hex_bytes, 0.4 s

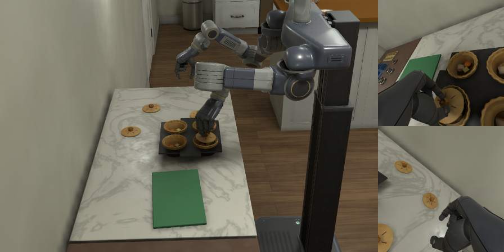R -45 869 1985, 0 100 0, -100 0 0, 21, tips 15 21 125, 16 72 125, 6 43 74, -10 40 66, -21 39 60. L 32 937 1595, 0 100 0, 70 0 71, 6, tips 15 -31 124, 16 -59 126, 6 -44 67, -10 -41 59, -22 -40 53. Base. Camera 1021, -2 49 87, 100 3 0

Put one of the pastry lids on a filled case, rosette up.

800800800800800800C828008008008008008008008008008008008008008008007FE7EF89B800800800FFF800800800800800800800800800800800800800800800800800800
